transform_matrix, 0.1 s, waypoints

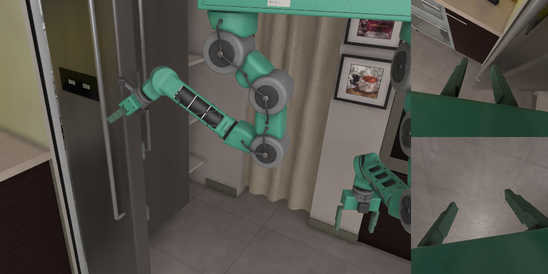R 166 -194 870, -1 -1 -100, 27 -96 1, 104. L 0 634 1212, -5 78 -62, 100 6 -1, 47. Base. Camera -930 -46 1683, 84 31 -44, 36 -93 2
right matrix: 0.964 0.267 -0.009 0.166 0.267 -0.964 -0.013 -0.194 -0.012 0.010 -1.000 0.870; gripper: 0.104
left matrix: -0.031 0.998 -0.049 0.000 0.617 0.058 0.785 0.634 0.786 -0.006 -0.618 1.212; gripper: 0.047
base: 0.000 0.000 0.000

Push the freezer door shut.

right matrix: 0.965 0.262 -0.009 0.167 0.262 -0.965 -0.014 -0.193 -0.012 0.012 -1.000 0.869
left matrix: -0.058 0.992 -0.113 -0.010 0.461 0.127 0.878 0.674 0.886 -0.001 -0.464 1.237
